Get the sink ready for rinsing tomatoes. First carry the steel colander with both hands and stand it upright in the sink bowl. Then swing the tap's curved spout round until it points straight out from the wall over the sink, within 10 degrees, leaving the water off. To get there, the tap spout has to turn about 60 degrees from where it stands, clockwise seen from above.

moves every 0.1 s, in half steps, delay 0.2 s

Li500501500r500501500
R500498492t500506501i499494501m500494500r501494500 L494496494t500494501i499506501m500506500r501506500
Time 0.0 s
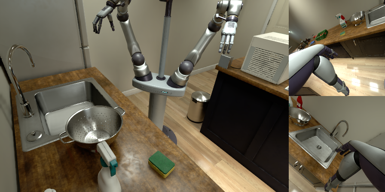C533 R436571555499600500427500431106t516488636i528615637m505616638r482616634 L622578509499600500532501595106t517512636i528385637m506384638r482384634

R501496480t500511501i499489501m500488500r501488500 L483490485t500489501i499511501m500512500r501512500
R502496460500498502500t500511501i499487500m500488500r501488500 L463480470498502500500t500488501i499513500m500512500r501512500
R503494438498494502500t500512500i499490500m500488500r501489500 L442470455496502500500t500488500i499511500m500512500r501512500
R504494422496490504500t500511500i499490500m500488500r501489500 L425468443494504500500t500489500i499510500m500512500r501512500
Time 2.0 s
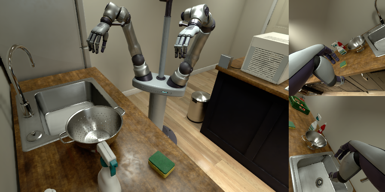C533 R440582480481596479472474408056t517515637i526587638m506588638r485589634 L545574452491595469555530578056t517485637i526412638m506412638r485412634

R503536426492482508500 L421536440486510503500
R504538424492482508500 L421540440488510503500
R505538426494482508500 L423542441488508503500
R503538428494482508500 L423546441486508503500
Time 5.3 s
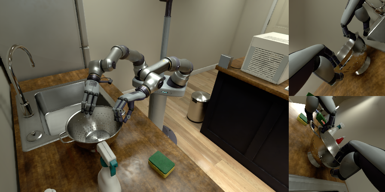C533 R438633412478584451525456414028t517527637i524570638m505572638r486573634 L479631396473578444571555543028t517473637i524429638m506428638r486428634

Rt499505500i499494500m500495500 Lt499495500i499506500m500505500r500505500
Rt500505500i499494500m500495500 Lt500495500i499506500m500505500r500505500
Rt500505500i499494500m500495500 Lt500495500i499506500m500499500r500501500
Rt500505500i499494500m500495500 Lt500495500i499506500r500499500
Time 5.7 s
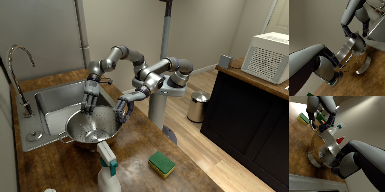C533 R438633412478584451524456414015t516533637i523562638m505566638r486574634 L479631396473578443572555543016t516467637i524436638m505433638r487433634

Rt500505500m500495500 Lt500495500i500505500
Rt500505500m500500499 Lt500495500i500502500
Rt500505500m500501500 Lt500495500i500501499
Rt500503500 Lt500495500m500501500
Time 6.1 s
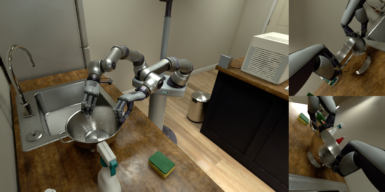C533 R438633412478584451524456414004t517538637i523556638m506561638r486573634 L479631396473578443572555543009t517461637i523441639m505432638r487432634

Rt501507498i499493498m500495499r500498499 Lt500495500
Rt501514495i499488496m500493498r500496499 Li500503499r500501499
Rt502519492i499485494m500492497 Lt501490496i499509497m500504498r500503499
Rt502520492m500494497 Lt502481492i499515495m500507497r500504499
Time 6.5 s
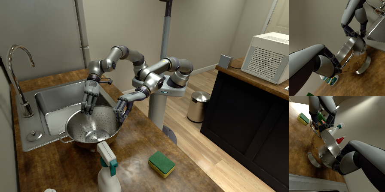C533 R438633412478584451524456413002t517541637i523556638m505562638r486573634 L479631396473578443572555543004t517457637i523440639m505432638r487432634

Rt503524490i499485493m500493497r500497499 Lt502483492
R500496500t504526489i499484493m500492497 L500496500t503481492i499514494m500506497
R500492500t504527488i499483492m500492496r500496499 L500492500t503479491i499516493m500507497r500504499
R498482500t504527489r500497499 L500484500t504476489i499517492m500507497
R496474502 L500476502r500504499
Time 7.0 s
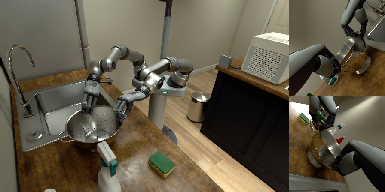C533 R438633412478585451525456413000t516541636i523554638m506560638r486571633 L479631396473578444572555543000t516454636i523442639m506434637r487434634

R494468506 L496468506m500508497
R492466508498500500500 L494466508i499518492
R490474508 L492474510
R492482508 L494482508
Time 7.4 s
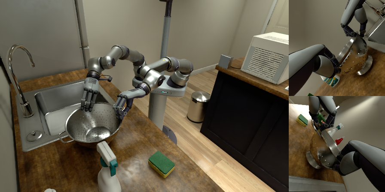C533 R438629413478585451525457413000t516541636i523554638m506560638r486571634 L478627397473578444572555543000t516454636i523442638m506434638r487436633

R494490504 L496490504
hold
hold
hold
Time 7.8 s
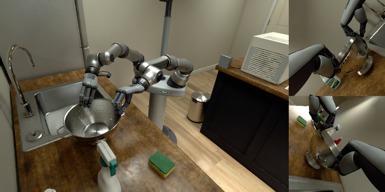C533 R437625415478584451525456414000t516541636i523554638m505560638r486571634 L477623399473578444572555543000t516454636i523442638m506434638r487436633

R496496502 L498498502t506476489
R492494506500500500500 L496496506500498500500
R486492511500498500500 L492492510500496500500
R483492513 L489492513
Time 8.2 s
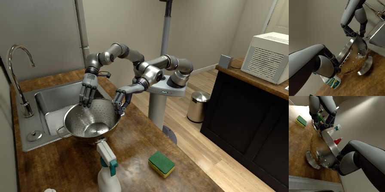C533 R436625415479585451525456414000t516541636i523554638m505560638r486571634 L477623399473578444572555543000t516454636i523442638m505434638r487436633

R481492513498498500500 L491490512498496500500
R483492513 L491490512
R483492513 L494488508498496500500
R484494511 L492492508
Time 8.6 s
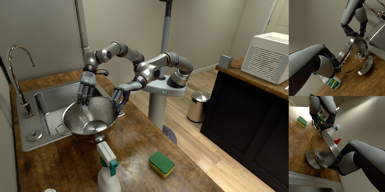C533 R434623417480585451527457414000t516542636i523554638m506560638r486571634 L474621402475578443571555544000t516454636i523442638m506434638r487436633

R484496511500500500500 L490494510
R484494511500498500500 L491494512
R486494511 L493494512498496502500
R486496511 L493496512
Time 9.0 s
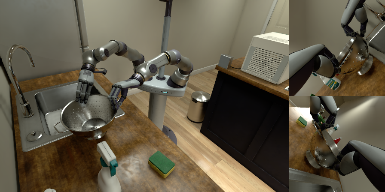C533 R431622420480585451527457414000t516542636i523554638m506560638r486572634 L472620405476579443571554544000t516454636i523442638m505434638r487436633

R477492519498498500500 L483492523498496502500
R464486534500496498500 L472486537498494502500
R446482553502496496500 L455480558500492500500
R435482565502494496500 L445478573502492500500t506477490m500509496
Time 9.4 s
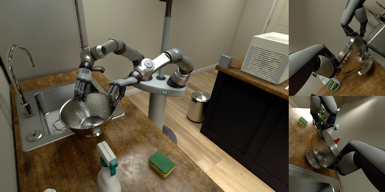C533 R428621422481585451529457415000t516542636i523554638m506560638r486571634 L469619408477579444571553546000t516454636i523442638m505434638r487436633

R425484576502494496500 L434478583504494498500
R426490580502496496500t505526489m500490495 L436486583504494496500
R426500584504498496500 L434496585504496496500
R428508589504500496500 L436502585504498496500
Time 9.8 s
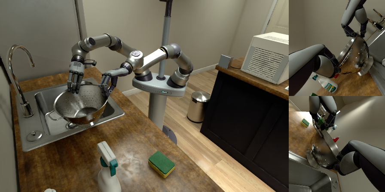C533 R416618436485586451531458415000t516542636i523554638m506560638r486572634 L457615424480580444570552550000t516454636i523442638m506434638r487436633

R434518587504502494500 L440514581504500496500
R436526589504506494500 L442522581504502496500
R440540585504508496500 L445534573504504496500
R444550585504508496500 L447542569504506496500
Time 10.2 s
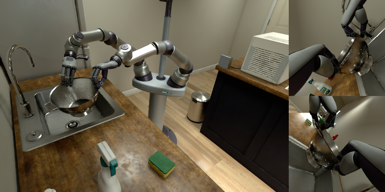C533 R401620454489588454531459414000t516542636i523554638m506560638r486572634 L442616443484582446571548552000t516454636i523442638m506434638r487436633

R450560578504508496500 L453554562502506496500
R451570574502510498500 L455566558502508498500
R459582564502510498500 L460578548502508498500
R465592556502508498500 L468588540502506500500
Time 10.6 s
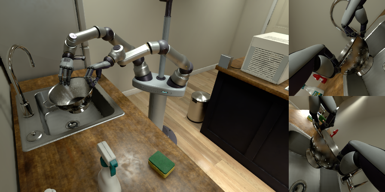C533 R390630472490590457525460412000t516542636i523554638m505560638r486572634 L431625459484584449575544549000t516454636i523442638m505434638r487436633

R472600545500506500500 L475598531500504500500
R479604533500506500500 L483602521
R485600521 L489596513500502502500
R491586512 L496582506t507477490i498519492m500510495r500501500
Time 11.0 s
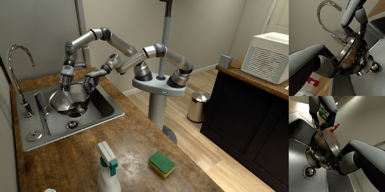C533 R384649484488590458521461410000t516542636i523554638m506560638r486572634 L423644468483585450578543546000t516454636i523442638m506434638r487436633

R496566506 L500564500
R496552504 L500552498
R498536502 L502536498
R498528502 L502526498
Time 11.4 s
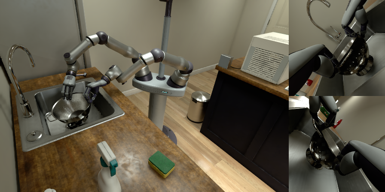C533 R382668487488590458519461410000t516542636i523554638m505560638r486572634 L421662471482585450578543545000t516454636i523442639m506434638r487436633

R498518502 L504514496
R498512500 L504510496500500500500
R498508500
hold
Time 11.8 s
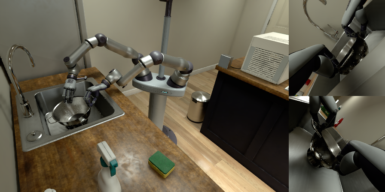C533 R382673487488590458519461410000t516542636i523554638m505560638r486571633 L421668471482585450578543545000t516454636i523443639m506434638r487436633

L502504496
hold
Rt505525490i499484493r500498500 Lt507477490i499516493m500508496
Rt502512496i499492497m500495498r500499500 Lt503489496i499509497m500504498r500501500
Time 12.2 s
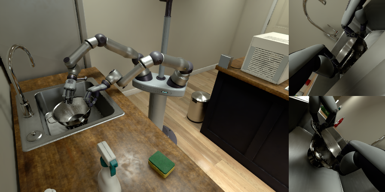C533 R382674487488590458519461410000t516542636i523554638m506560638r486571633 L421668471482585450579543545000t516454636i523443638m506434638r487436633

R498504502t500499500i500501500m500501500r500500499 Lt500501500i500499500m500499500r500499500
Rr500501500 L502500498
R498502502t500499500i500501500m500502500r500502500 L504498498t500501500i500498500m500498500r500498500
R500500500t500499500i500502500m500502500r500502500 L502498498t500502500i500498500m500498500r500497500
R500498500t500497500i500503500m500503500r500504500 L500498498t500503500i500496500m500496500r500496500
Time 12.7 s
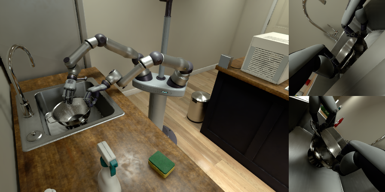C533 R382674487488590458519461410002t516540637i523556638m506561638r486572633 L421669471482585450578543545003t516456636i523441639m505433638r487436633

Rt501491500i501513501m500508500r499509500 Lt500511500i501492499m500492500r499491500
Rt501485499i501516500m500511499r499512500 Lt501518500i501486500m500487500r499490500
Rt500483500i502517500m500514499r499513501 Lt501524499i501484500m500487500r499485500
Rt500483500i502516499m500517500r499515501 Lt501527498i502482500m500485500r498481500
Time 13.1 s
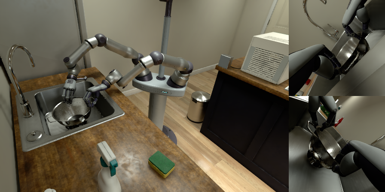C533 R381674487488590458519461410010t516536637i523560638m506565638r486577634 L421668470482585450578543545012t516461637i523437639m506429638r487431633

Ri501515499m500514500r499514500 Lt500522497i501486499m500488500r499487500
Rt500495500r499508499 Lt500507499m500493500r499494500
Rr500502499 Lt499495501m500499500r500501500
Ri500502500r500497500 Lt499491502m500503500
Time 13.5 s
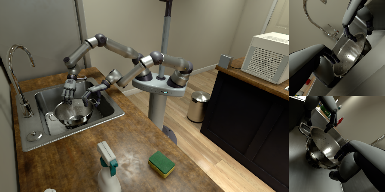C533 R381674487488590458519461410050t516517637i525582638m506584638r484595634 L421668470482585450578543545061t517491635i525416639m506411638r485411633

Rr500496500 Lt500493501
Rr500496500
R500498500t500496500i500504500m500504500r500501500 L500498500t500505500i501494500m500495500r499494500
R502492502t500490500i501509500m500510500r499507500 L500494502t500511500i501488500m500489500r499488500
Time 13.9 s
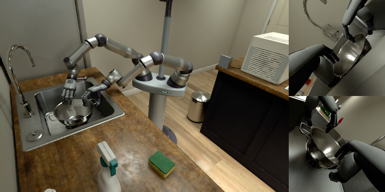C533 R381674487488590458519461410055t516516637i526587638m505587638r484595634 L421668470482585450578543545058t516486637i526413638m505411638r485412633

R502480504t500485500i501514500m500514500r499512500 L502482504t500516500i502484500m500484500r499485500
R500462506t500483500i502516500m500517500r499515500 L504464508t501515501i501485500m500482500r499484500
R496442510500502500500t501484500i502517500m500517500r499515500 L508442506500498500500t500516500i501487501m500483500r499487500
R491422514498508498500t501487499i501513500m500514500 L516424497498494500500t500512499
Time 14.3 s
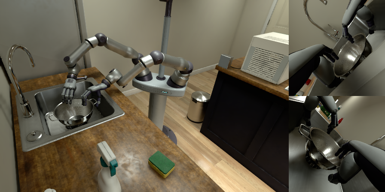C533 R382672488488590458519461410073t516507637i527596638m505596638r484601634 L422666471482585451578543545077t516495637i527402638m505401638r484401634

R485408517496512498500t500492499 L525416487496492500500r499493500
R477404519496514496500i500503499r500502500 L535418472496490502500i500496499r500495500
R471406521494518494500 L544426456496486502500
R465406522492522494500 L552434446496484502500
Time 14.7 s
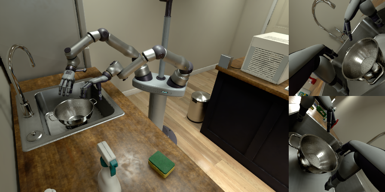C533 R380656491486589457514459410106t517489636i528614638m506614638r482615634 L425651470483584449576544547106t517512636i528389638m505385638r483388634

R461408522490524494500 L555440441496484502500
R459414522488524495500 L557450441496484500500
R453418524486526493500 L559454441496482500500
R449420522484528493500 L565456439496482500500
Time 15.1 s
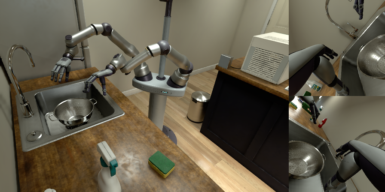C533 R372635495483587454498454411106t516488636i528615637m506615638r482616634 L436636459488582445570547554106t517512635i528386637m506385638r482384634

R445432519484530493500 L565460443496484500500
R439442515482530493500 L569462443496482500500
R434454507482528491500 L572464445498482500500
R432470491484524493500 L572466449498484500500
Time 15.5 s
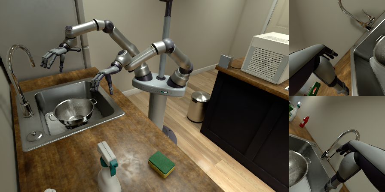C533 R361618500478583449477444420106t516488636i528615637m505615638r482616634 L450626446494581441563549561106t517512635i528386637m505385638r482384634

R433484477486522495500 L566470455496486500500
R448494468490514498500 L549480470498490500500
R468498465494508500500 L529488483500494500500
R485500473 L512496491500496498500
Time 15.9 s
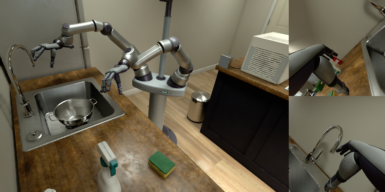C533 R346610498473578443459437434106t516488636i528615637m505615638r482616634 L465619434501579439554550567106t517512635i528386637m506385638r482384634

R493500484
R496500494
hold
hold
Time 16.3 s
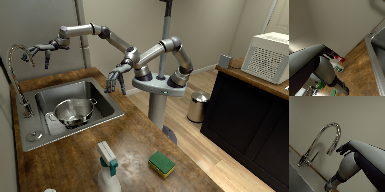C533 R341610493471576442457436437106t516488636i528615637m505615638r482616634 L469617432504579439553550569106t517512635i528386637m506385638r482384634

hold
R504500500
R512500499500498502500
R524502499500496504500
R536504498500494506500
